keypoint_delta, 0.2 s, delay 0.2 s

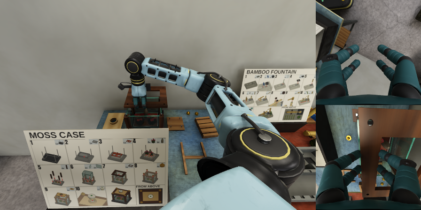R -85 419 437, 0 100 1, -4 -1 100, 30, tips 18 -20 129, 19 27 130, -19 25 131, -19 -21 130. L -550 403 -23, 0 100 0, -84 0 -55, 36, tips 19 26 131, 19 -26 131, -19 -26 131, -19 26 131. Base. Head -39 44. Camera 654, 0 70 72, 100 0 0

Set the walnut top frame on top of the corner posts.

R500508499498499518499499488t500521491i500467485m500459478r500536481 L501499500t500500500i500500500m500500500r500500500
